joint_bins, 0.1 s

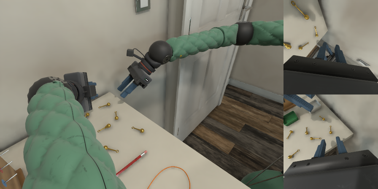R joints 81 -12 -85 79 -118 46 20, 668 572 54, 22 75 -62, 97 -24 4, 34. L joints 42 103 -50 102 150 -43 32, 659 683 118, 63 -57 -53, 49 -24 84, 28. Torso joints 535. Camera 180 788 439, 67 -42 -61, -57 -82 -6

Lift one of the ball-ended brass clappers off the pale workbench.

126 125 128 125 122 127 135 79 128 128 128 128 128 128 128 65 128
